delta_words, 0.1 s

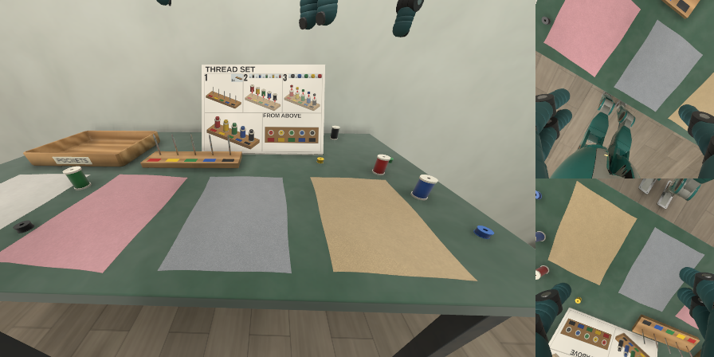R 99 -45 238, 0 100 1, -88 0 -48, 111, tips 0 -65 146, 12 63 147, -12 63 147. L -177 -75 250, 1 100 0, 88 0 48, 111, tips 0 65 146, 12 -63 147, -12 -63 147. Base. Head 3 32. Camera 259, 0 53 85, 100 0 0

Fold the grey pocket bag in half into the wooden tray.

R left 15 down 25 away 7 ccw 8 close 8t500505500i500496500m500496500 L right 7 down 29 away 6 ccw 8 close 9t500494500i500505500m500505500
